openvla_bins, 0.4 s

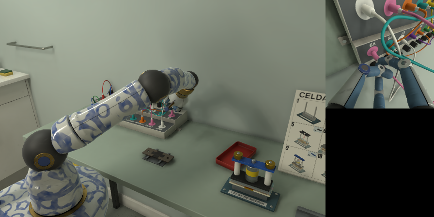R 47 -2 1275, -23 44 87, -33 -88 35, 7, tips 0 21 119, 7 0 140, -6 1 140. Base. Camera 626, -5 -91 -41

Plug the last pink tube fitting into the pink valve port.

127 123 128 128 128 128 20 128 128 128 128 128 128 128 128 128 128 128 128
